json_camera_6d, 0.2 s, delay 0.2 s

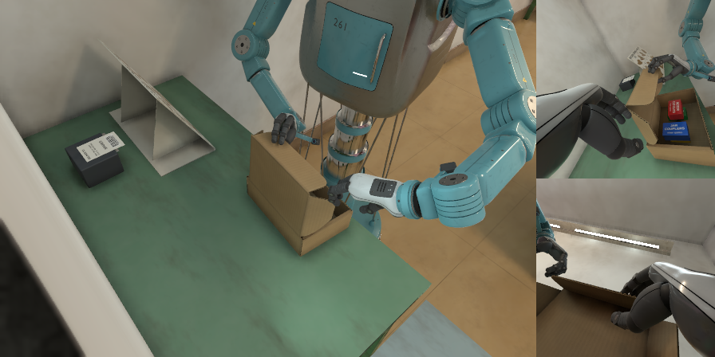R 28 -77 946, -26 75 -61, -5 -64 -76, 29, tips 15 29 124, 21 72 125, 4 74 125. L 168 50 776, -18 39 91, 90 43 -1, 39, tips 16 -20 124, 21 -74 126, 4 -74 126. Base. Camera 849, 2 -67 -74
{"right": {"position": [0.028, -0.077, 0.946], "rotation": [0.965, 0.171, -0.201, -0.045, -0.643, -0.764], "gripper": 0.029, "thumb": [0.015, 0.029, 0.124], "index": [0.021, 0.072, 0.125], "middle": [0.004, 0.074, 0.125]}, "left": {"position": [0.168, 0.050, 0.776], "rotation": [0.394, -0.815, 0.424, 0.902, 0.432, -0.008], "gripper": 0.039, "thumb": [0.016, -0.020, 0.124], "index": [0.021, -0.074, 0.126], "middle": [0.004, -0.074, 0.126]}, "base": [0.000, 0.000, 0.000]}

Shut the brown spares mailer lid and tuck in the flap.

{"right": {"position": [0.024, -0.065, 0.955], "rotation": [0.964, 0.168, -0.204, -0.052, -0.636, -0.770], "gripper": 0.014, "thumb": [0.015, 0.028, 0.124], "index": [0.021, 0.067, 0.125], "middle": [0.006, 0.064, 0.123]}, "left": {"position": [0.168, 0.050, 0.776], "rotation": [0.394, -0.816, 0.424, 0.902, 0.432, -0.007], "gripper": 0.039, "thumb": [0.016, -0.020, 0.124], "index": [0.021, -0.074, 0.126], "middle": [0.004, -0.074, 0.125]}, "base": [0.000, 0.000, 0.000]}
